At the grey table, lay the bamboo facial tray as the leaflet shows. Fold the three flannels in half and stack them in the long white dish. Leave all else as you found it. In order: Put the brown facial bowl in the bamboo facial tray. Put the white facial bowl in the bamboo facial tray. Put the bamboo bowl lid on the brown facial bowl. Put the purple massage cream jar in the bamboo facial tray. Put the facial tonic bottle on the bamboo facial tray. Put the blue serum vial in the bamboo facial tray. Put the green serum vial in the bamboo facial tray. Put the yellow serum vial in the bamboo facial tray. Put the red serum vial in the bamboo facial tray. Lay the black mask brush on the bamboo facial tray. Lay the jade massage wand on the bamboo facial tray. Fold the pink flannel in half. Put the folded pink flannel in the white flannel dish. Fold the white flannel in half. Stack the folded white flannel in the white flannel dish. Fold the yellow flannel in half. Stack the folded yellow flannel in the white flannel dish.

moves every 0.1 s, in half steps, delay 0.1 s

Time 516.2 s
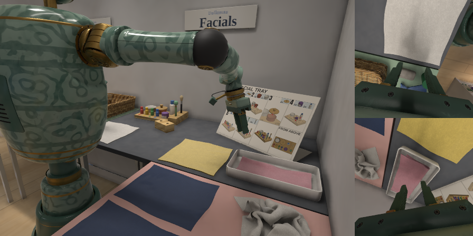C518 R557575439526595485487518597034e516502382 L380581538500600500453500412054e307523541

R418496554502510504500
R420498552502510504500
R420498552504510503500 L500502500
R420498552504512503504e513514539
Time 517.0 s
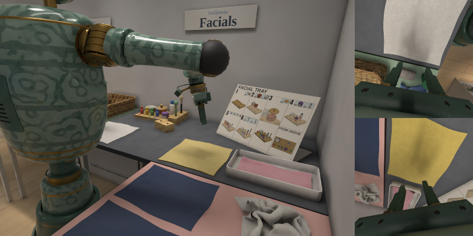C518 R520574462519597488503512599041e521509399 L380581538500600500453500412054e307523541

R417504548505512505500 L500504500
R417504548505514505500 L498504498
R417504548505514505500 L498504498
R415506550505514505504 L498506500
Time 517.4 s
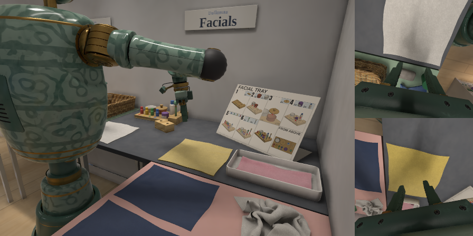C518 R502575473514598489513509599045e522514413 L380582538500600500453500412054e307524541

R415508548504514503500 L498506500
R415508548507516505500 L500506498
R415510548507516505500 L500508498
R417512546507514505500 L498508498
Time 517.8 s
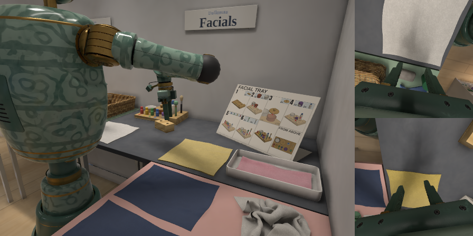C518 R483577484509599492524506597049e519518431 L380584538500600500453500412054e307525540

R417514546507514505500 L498510500
R419514546505514505500 L498512498
R417516546505516505500 L498512498
R417520544507516505500 L498514500500500500497
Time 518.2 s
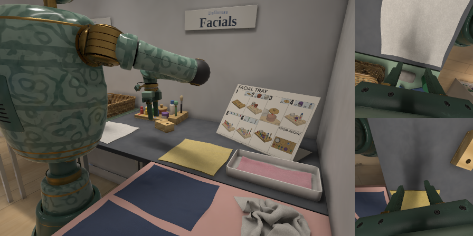C518 R464580494505600494535504594049e512522448 L379587538500600500453500412054e306526540

R419522544507514505500 L498516498
R419526544507512505500 L500520498
R419530544506510503500 L500524498
R422534541504508503500 L498526498
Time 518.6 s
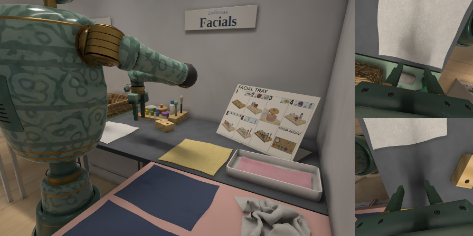C518 R445586504501600498545501589049e501528462 L379591538499600500453500412051e307528539

R424542539 L498530498
R428550537502502502500 L498536500
R435558532 L498546500
R445566527 L500554498
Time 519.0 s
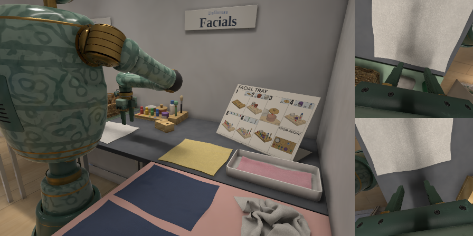C518 R429596512500600499548501588049e486536471 L379599538499600500453500412051e307532537

R464564518 L500550498
R481556510 L500544498
R494538503e483530490 L500530500
R500524500 L500518500
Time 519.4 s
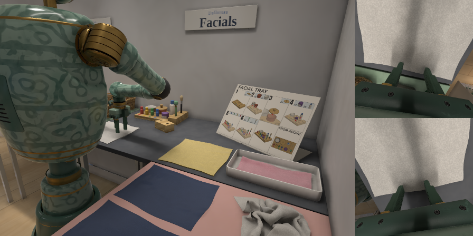C518 R421609516500600499548501588049e477543471 L378610538499600500453500412051e308537535

R502512500 L500508498
hold
hold
L500498500
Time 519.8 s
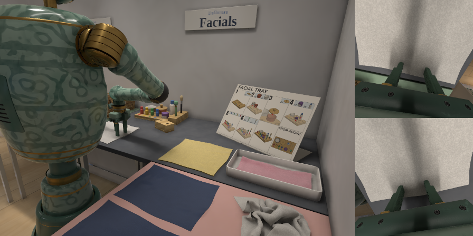C518 R421611516500600500548501588049e477544470 L378611538500600500453500412051e308537535

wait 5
R500502498 L500500500
R500504498 L500502500
R500504500 L500504498
R500504500 L500504498
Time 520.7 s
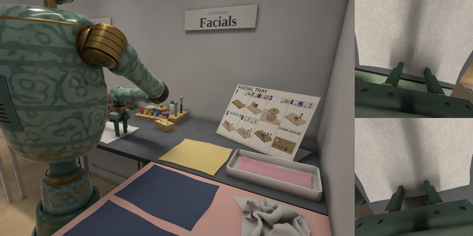C518 R421611516500600500548500588049e477545470 L378612538500600500453500412051e308537535

L500504500
R500504500 L500506500
hold
L500504500
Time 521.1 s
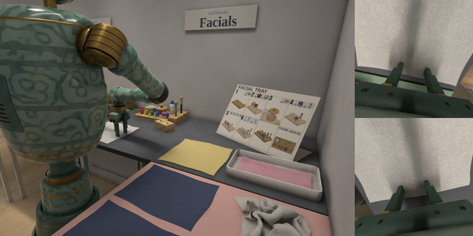C518 R421612516500600500548500588049e477545470 L378613538500600500453500412051e308538535

hold
L500504500
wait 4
R500504500500500500497 L500504500500500500495
hold
hold
R500504498
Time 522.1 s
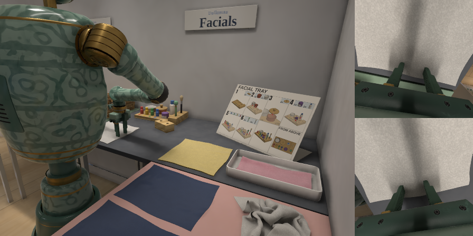C518 R421612516500600500548500588047e477545470 L378613538499600500453500412047e308538535

R500504498500500500496 L500504500500500500496
hold
hold
hold
R500506498498500500496 L500504500500500498495
